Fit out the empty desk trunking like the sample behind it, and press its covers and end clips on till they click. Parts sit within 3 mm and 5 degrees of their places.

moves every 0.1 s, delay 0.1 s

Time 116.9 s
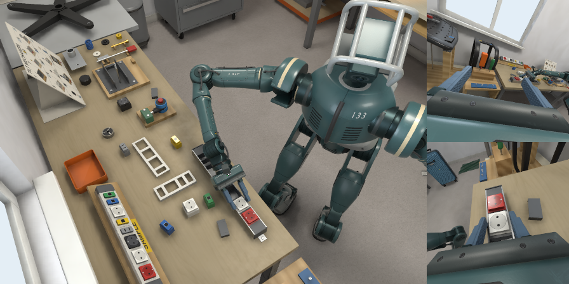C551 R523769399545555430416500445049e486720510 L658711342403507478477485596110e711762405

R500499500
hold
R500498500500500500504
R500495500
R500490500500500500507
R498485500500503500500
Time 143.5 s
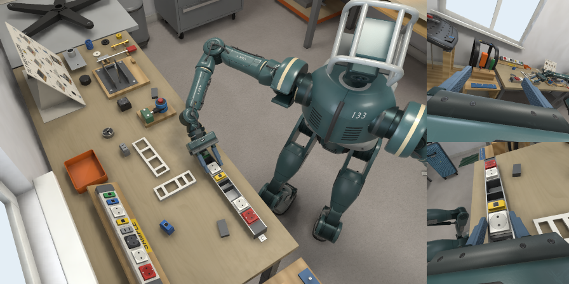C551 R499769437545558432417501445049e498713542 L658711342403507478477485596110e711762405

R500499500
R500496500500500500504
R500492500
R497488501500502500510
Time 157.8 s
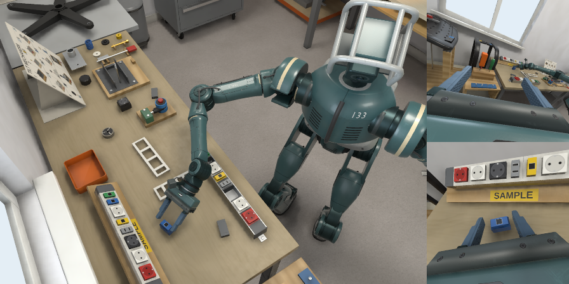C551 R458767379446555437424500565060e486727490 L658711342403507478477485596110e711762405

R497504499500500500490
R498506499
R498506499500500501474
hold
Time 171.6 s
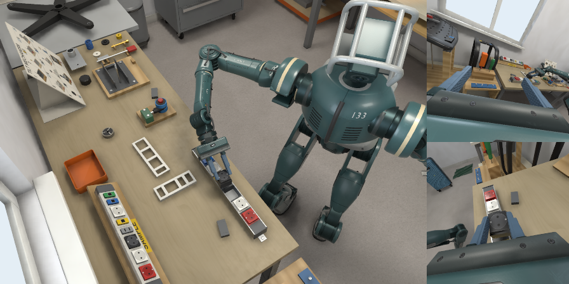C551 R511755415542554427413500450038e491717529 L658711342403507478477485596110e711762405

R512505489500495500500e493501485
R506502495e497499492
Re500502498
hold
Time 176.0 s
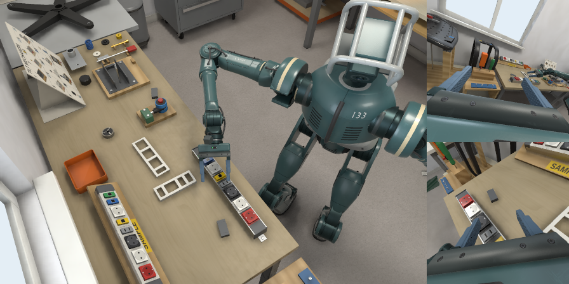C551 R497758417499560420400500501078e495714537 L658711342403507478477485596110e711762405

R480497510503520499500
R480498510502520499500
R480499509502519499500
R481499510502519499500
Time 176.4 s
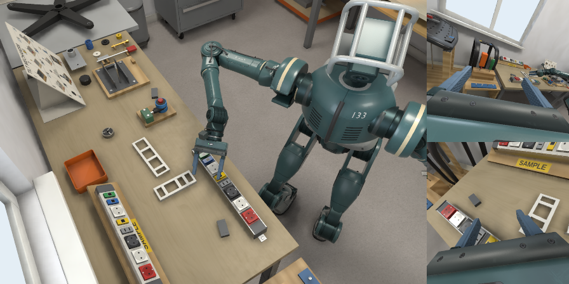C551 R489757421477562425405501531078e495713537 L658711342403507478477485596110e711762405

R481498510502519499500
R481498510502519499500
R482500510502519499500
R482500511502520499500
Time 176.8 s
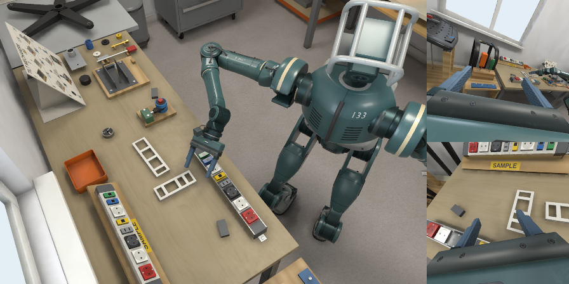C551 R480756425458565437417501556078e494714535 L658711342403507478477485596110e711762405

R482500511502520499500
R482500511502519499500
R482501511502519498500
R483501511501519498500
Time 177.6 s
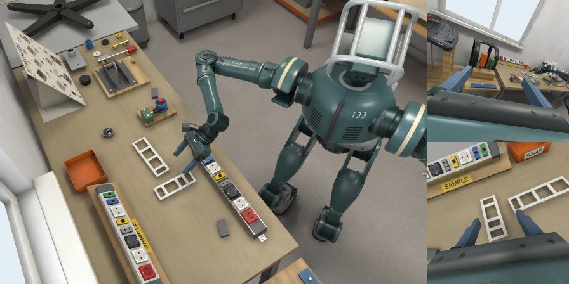C551 R463757435433570475466501594078e489716524 L658711342403507478477485596110e711762405

R484503512501519498500
R484503512501519498500
R484503511501519498500
R485504511500519498500
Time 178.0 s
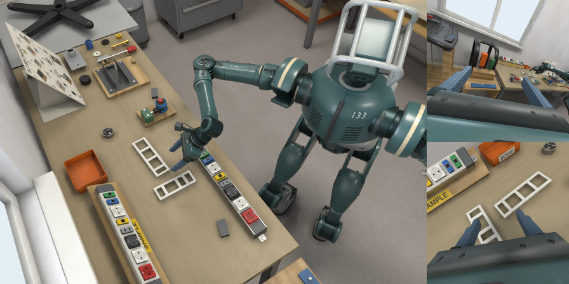C551 R457758440431572493491500600078e488717518 L658711342403507478477485596110e711762405

R485504512500519498500
R485504512500519498500
R486505511500519498500
R486505511500519498500
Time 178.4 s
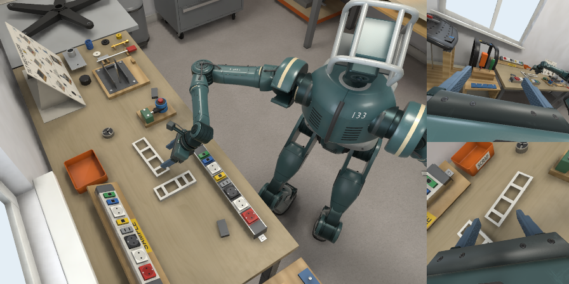C551 R449760445435574515524500597078e486719513 L658711342403507478477485596110e711762405

R486505511500519498500
R486505511499519499500
R486505511499519499500e498500488
R486505511499519498500e498499487
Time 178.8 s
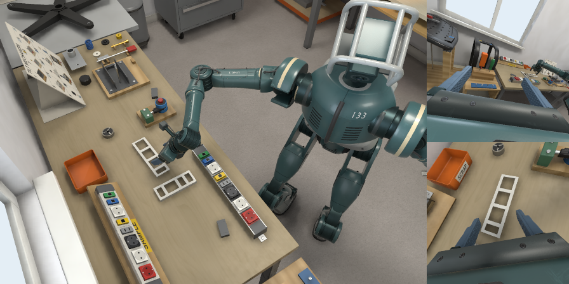C551 R443762450444576533551500586078e486720507 L658711342403507478477485596110e711762405

R486505510499519498500
R487506510499518499500
R488507510499517499500
R489511509499515499500
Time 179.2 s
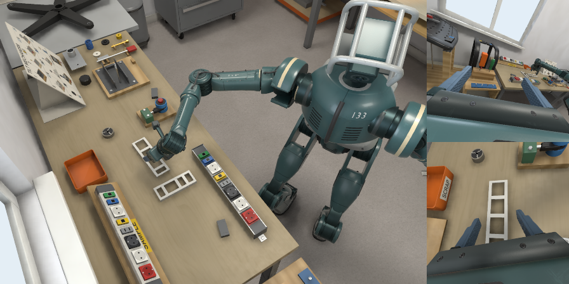C551 R437765454457578545573500569078e485721502 L658711342403507478477485596110e711762405

R491515507499510499500
R493518506499506500500
R496517504
R498513502
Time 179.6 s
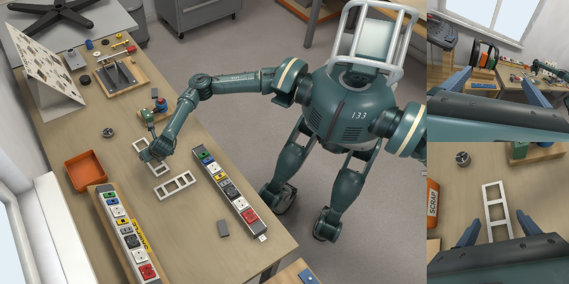C551 R434771457463579549580500560078e485723499 L658711342403507478477485596110e711762405

R499507501500500500500
hold
hold
hold
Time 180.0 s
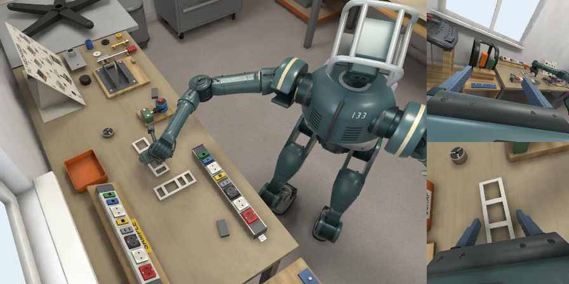C551 R434774457463579549580500560078e485724499 L658711342403507478477485596110e711762405

R499503501
R497505502500500500492
R497507503
R498507502500500500474
R499505500
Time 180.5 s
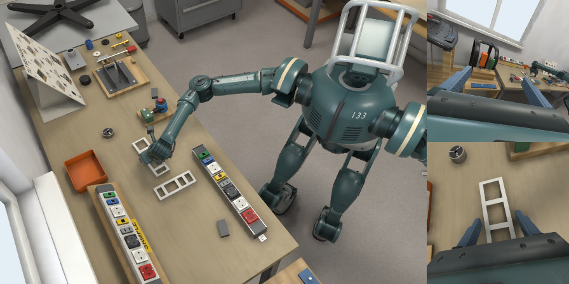C551 R433776458463579549580500560066e485725499 L658711342403507478477485596110e711762405

hold
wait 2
R500500500500500500493
R500499500
R501494499500498500500
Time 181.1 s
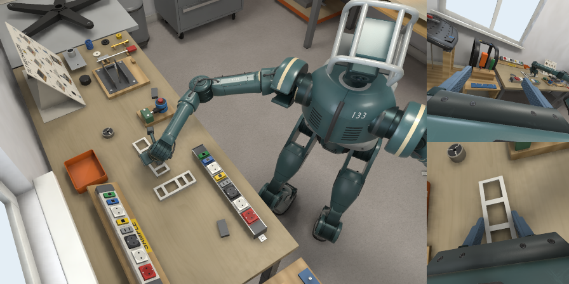C551 R433777458463579549580500560058e485725499 L658711342403507478477485596110e711762405

R503489498500496500500
R506486495500493500500
R508485493500490500500
R511486491500486500500
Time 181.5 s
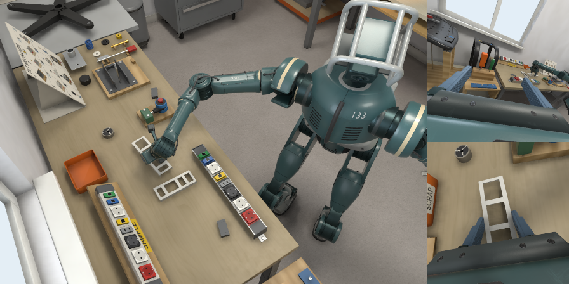C551 R435771456458579545573500568058e485723502 L658711342403507478477485596110e711762405

R514489489500484500500
R515491488500482500500
R515492487500481500500
R515492487500482500500
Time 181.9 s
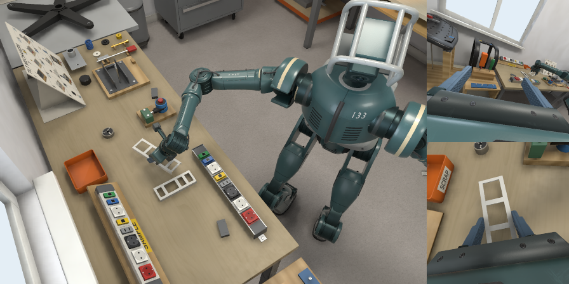C551 R442767451447579532552500585058e486721508 L658711342403507478477485596110e711762405

R516493487500482500500
R516494487500482500500
R516494487500482500500
R516494486500481499500
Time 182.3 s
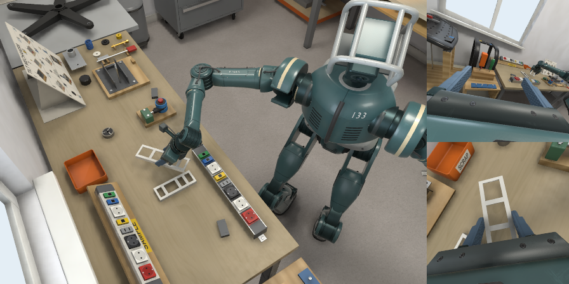C551 R449764445440579517527500596058e486720512 L658711342403507478477485596110e711762405

R516494486500481499500
R517494487500482500500
R517495487500482500500
R517496487500482500500
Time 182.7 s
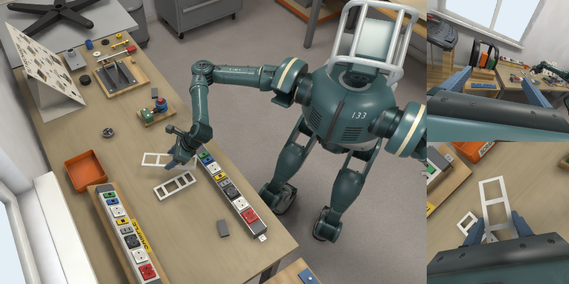C551 R456761440438579499499500600058e487719516 L658711342403507478477485596110e711762405

R517496486500481500500
R517497487500481500500
R517498487499482500500
R518498487499482500500
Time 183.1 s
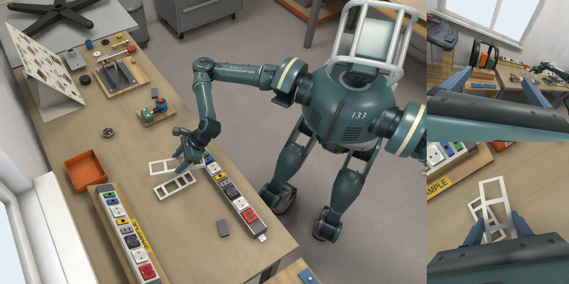C551 R464760434441579482471500596058e488718519 L658711342403507478477485596110e711762405

R518498487500482500500
R518499487500482500500
R518500486500481499500
R519500487500481499500e501495505
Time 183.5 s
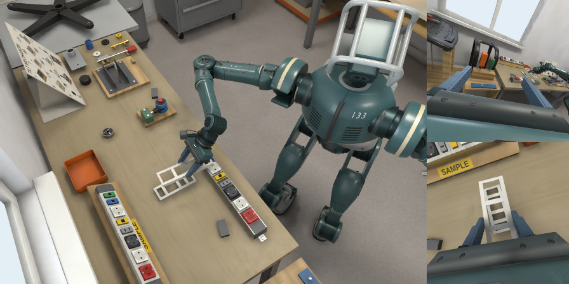C551 R472760428449579467445500584058e489717522 L658711342403507478477485596110e711762405

R519500487500482500500
R519500487499482500500
R519500487499481500500
R519500488500481500500
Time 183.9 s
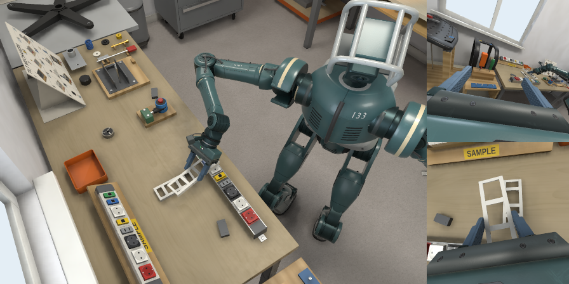C551 R481760423460579453424500565058e489716524 L658711342403507478477485596110e711762405

R519500488500482500500
R519500488500482500500
R520500488500481500500
R520500488500481500500
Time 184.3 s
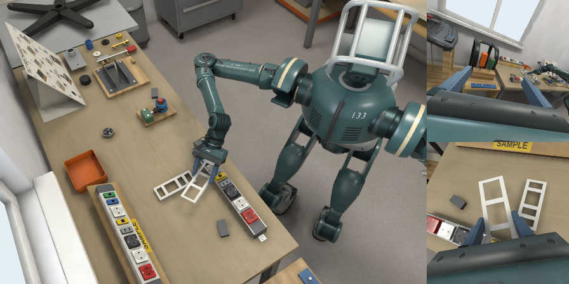C551 R490760417476579443407500538058e489717523 L658711342403507478477485596110e711762405

R520500489499482500500
R519500489499482499500
R520500489500482499500
R520500489500482500500
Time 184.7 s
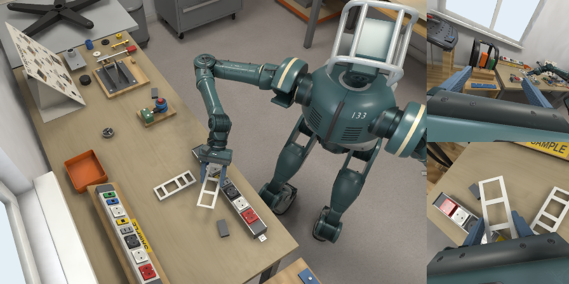C551 R499760413493579439401500511058e488717521 L658711342403507478477485596110e711762405

R520500489500481500500
R519500489500481500500
R519500489499482500500
R520502490499482500500
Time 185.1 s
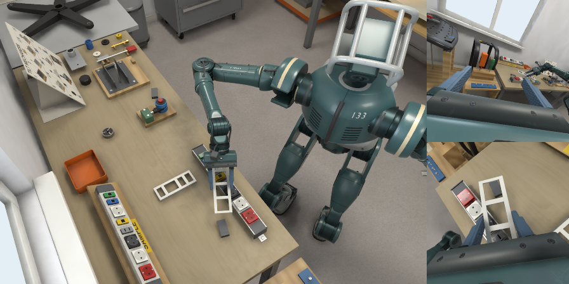C551 R507760409509579439401500486058e487718517 L658711342403507478477485596110e711762405

R520504491500482500500e497501485
R520506490500481500500e496500485
R519508491500482500500
R517508492500484500500
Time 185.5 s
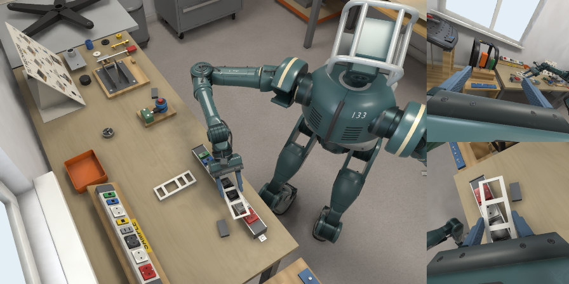C551 R516763405525579444409500460058e486719510 L658711342403507478477485596110e711762405

R514507494499486500500
R510506495499490500500
R506504497500495500500
R503501499
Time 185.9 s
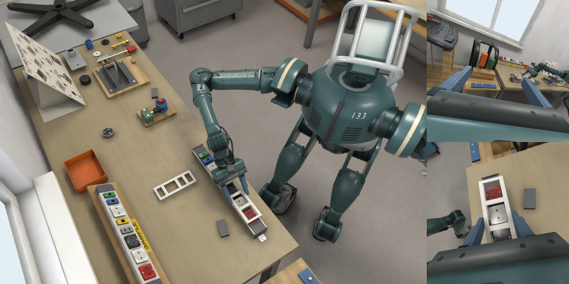C551 R521765403534579448416500446058e485721506 L658711342403507478477485596110e711762405

R501500500500499500500
hold
hold
R500502500501500501500
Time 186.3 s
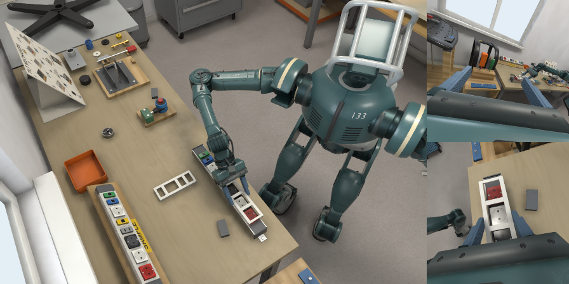C551 R521765403534579448416500445058e485721505 L658711342403507478477485596110e711762405

R499504499
R499506499
R499507500501500500500
R499507500
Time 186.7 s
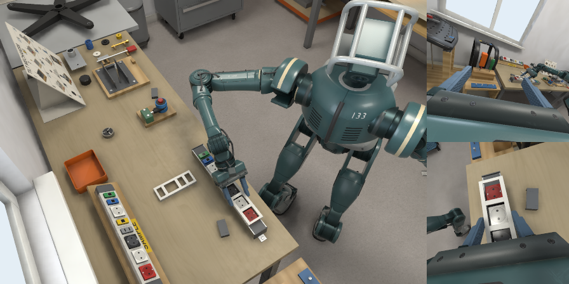C551 R521768402533580449416500445058e485722504 L658711342403507478477485596110e711762405

R499507500
R500507500
R500507500
R500507499
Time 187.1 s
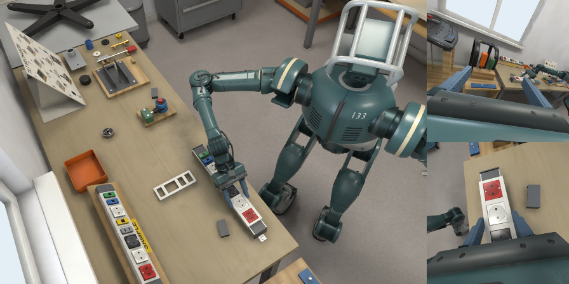C551 R520771402533580450416500445058e485723504 L658711342403507478477485596110e711762405

R500505500
R500505500
R500504500501500500500
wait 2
R500506499501500500490
R500508499
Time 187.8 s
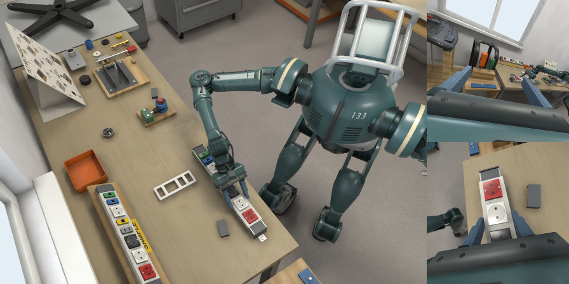C551 R521771402533579448416499445058e486723505 L658711342403507478477485596110e711762405

R501511498
R501514497
R502516497
R502517496
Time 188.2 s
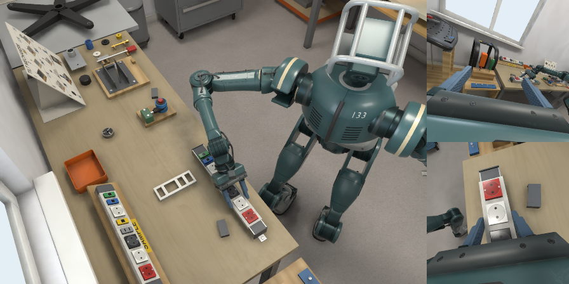C551 R521772402533579448416499445058e486723505 L658711343403507478477485596110e711762405

R502518496
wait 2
R501513497
R501508497
R500503498
R500499499
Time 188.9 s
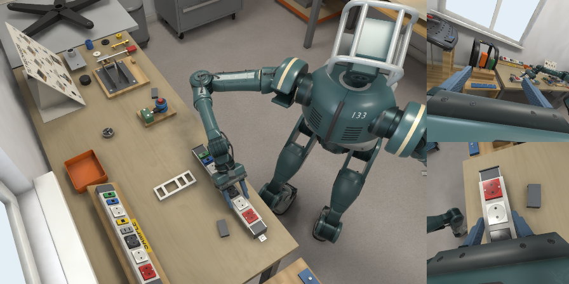C551 R521772402533579448416499445058e486723505 L658711342403507478477485596110e711762405

R500498499
hold
hold
hold
R500498499501500500511
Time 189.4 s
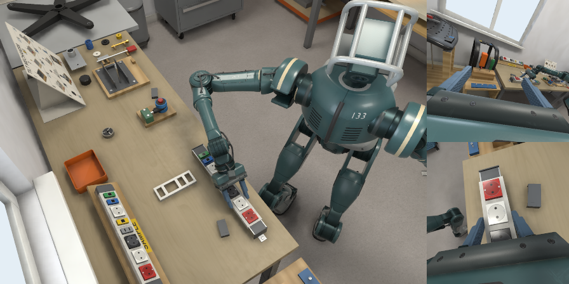C551 R521772402533579449416499445058e486723505 L658711342403507478477485596110e711762404

hold
hold
hold
hold
R500501500
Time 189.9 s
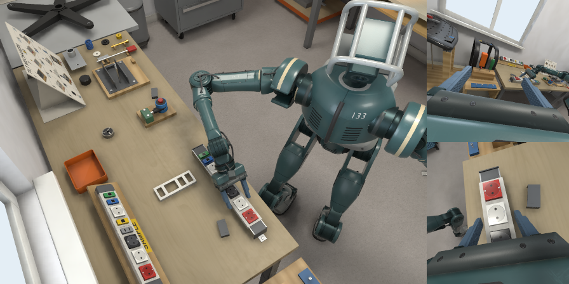C551 R520771402533580449416500445069e486723504 L658711342403507478477485596110e711762405

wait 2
R500498500500500500504
R500494500
R498488501500502500509
R494483502500505500500
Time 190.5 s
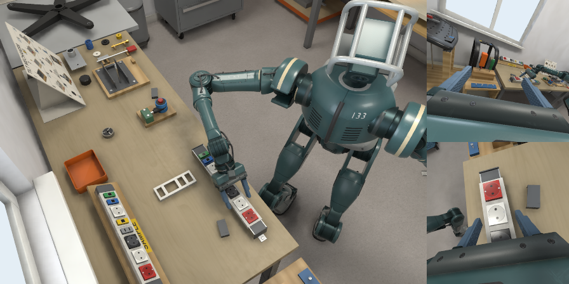C551 R520769402533580449416500446077e485722505 L658711342403507478477485596110e711762405

R489482504499509500500
R484485505499513499500
R479489506499516499500
R477492507499517499500
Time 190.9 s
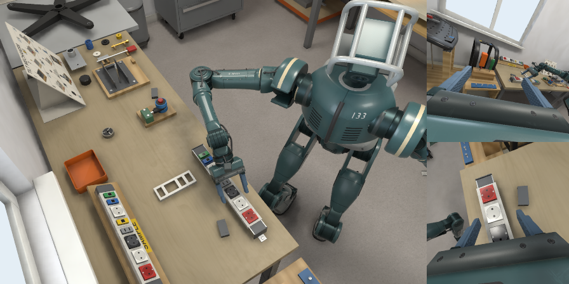C551 R515762404525579444408500460078e486720510 L658711342403507478477485596110e711762405

R477494508498518499500
R476496508498519500500
R476498509499519500500
R476498509498519500500
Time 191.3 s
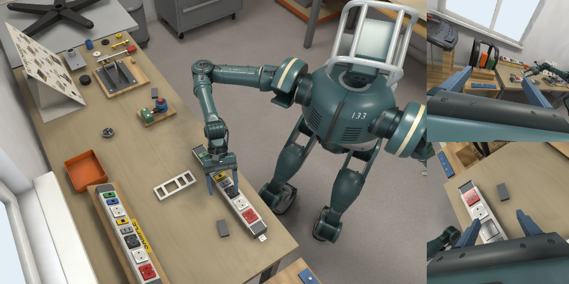C551 R504760407508577437401500487078e487718518 L658711342403507478477485596110e711762405

R476498509498519500500
R476499509498518500500
R476500509499518500500
R476501509499519501500
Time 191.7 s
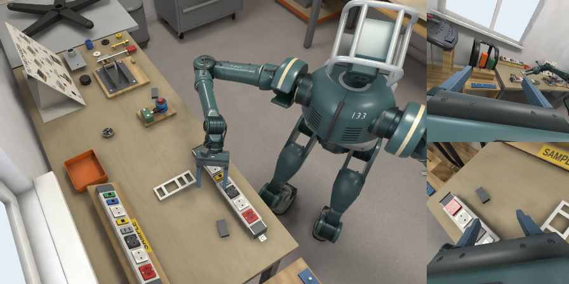C551 R493759411491575435401500515078e489717523 L658711342403507478477485596110e711762405

R476502510499519501500
R476503510498519501500
R475503510498519501500
R476504511499519501500
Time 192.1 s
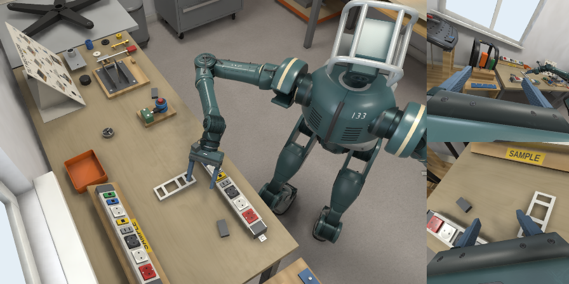C551 R483760415471573438409500542078e490718524 L658711342403507478477485596110e711762405

R476505511499519501500
R476506511499519501500e498497497
R476506511499519501500e499500496
R477506511499518501500e498502495
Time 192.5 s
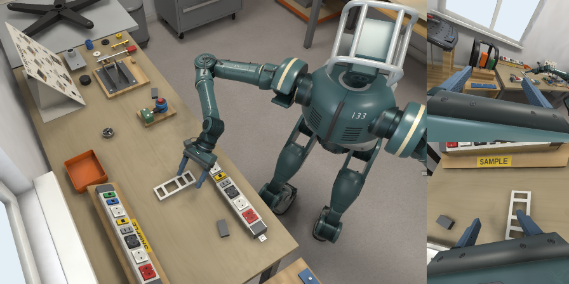C551 R472762419453571448425500566078e489718523 L658711342403507478477485596110e711762405

R479510510499517501500
R481511507499514501500
R486516505500510501500
R490519503500506501500
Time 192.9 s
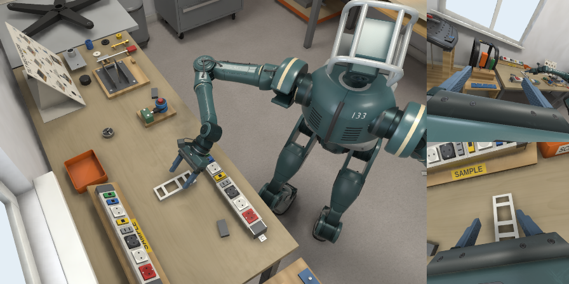C551 R463766423441570459443500582078e488719520 L658711342403507478477485596110e711762405

R494517500500503500500
R497513500
R499508499
hold
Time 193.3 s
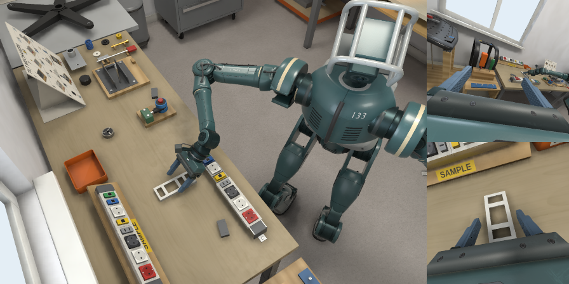C551 R461773423440570461446500584078e488721519 L658711342403507478477485596110e711762405

hold
hold
R498503500
R497506499500499501492
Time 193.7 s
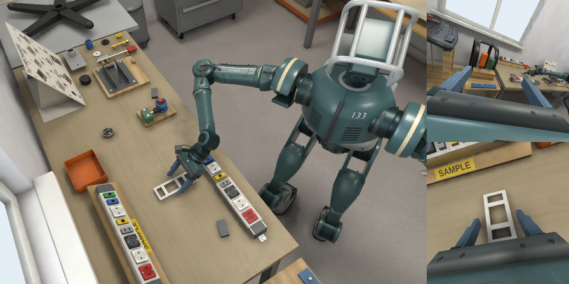C551 R460774423440570461446500584078e488721519 L658711342403507478477485596110e711762405

R498508499
R498507500500500500477
R499505500
R500503500
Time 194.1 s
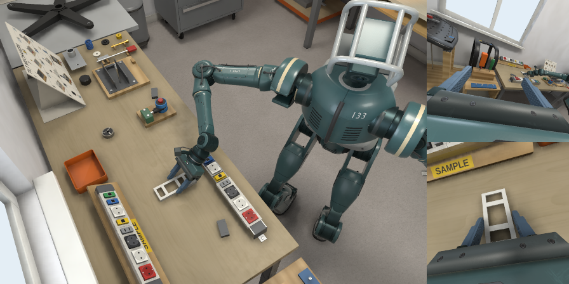C551 R459776422439569461446500584059e488722518 L658711342403507478477485596110e711762405

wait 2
R500501500500500500493
R501499500
R502494500500498500500
R502488501500496500500
R505483502500493500500
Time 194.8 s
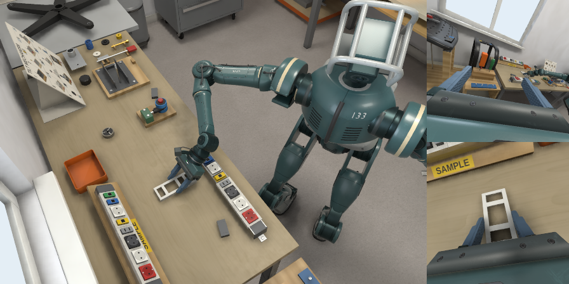C551 R460775423440569460444500583058e488721520 L658711342403507478477485596110e711762405

R509480502500489500500
R512480504499485500500
R514481505499482500500
R515482505500481500500
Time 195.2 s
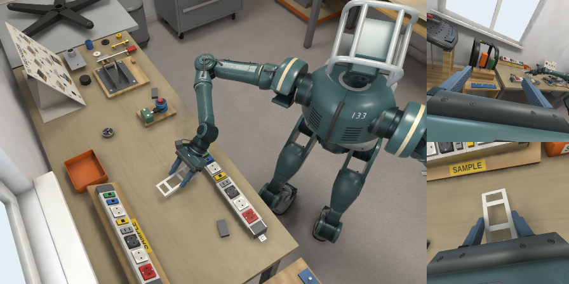C551 R464767424449569449430500571058e491717529 L658711342403507478477485596110e711762405

R515484505500481500500
R515487505500481500500
R515490505500481500500
R516493505500481500500
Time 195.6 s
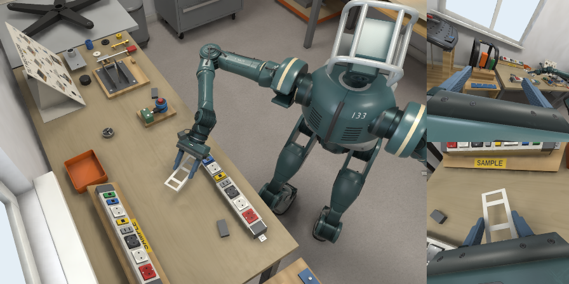C551 R471760427465569437412500548058e496713538 L658711342403507478477485596110e711762405

R516496506500481500500
R516499507500481500500
R515500507500481500500
R516501507500480500500
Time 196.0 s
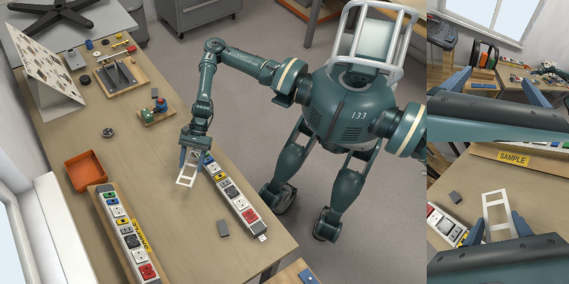C551 R479759430487570429402500518058e499711543 L658711342403507478477485596110e711762405

R516501507500480500500
R516501507499481500500
R516501508500481501500
R516503508500481501500
